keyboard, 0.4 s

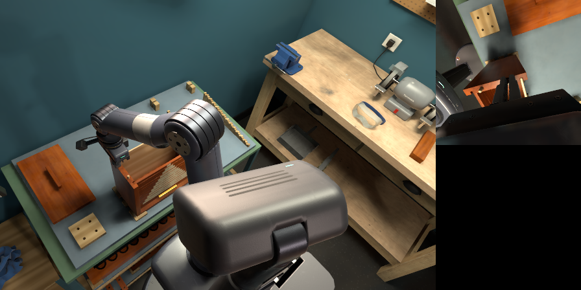R -193 870 530, 0 100 0, -66 0 75, 7. Base. Camera 1146, 14 79 59, 99 -17 0

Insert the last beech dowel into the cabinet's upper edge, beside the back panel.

> f1 w1 z11
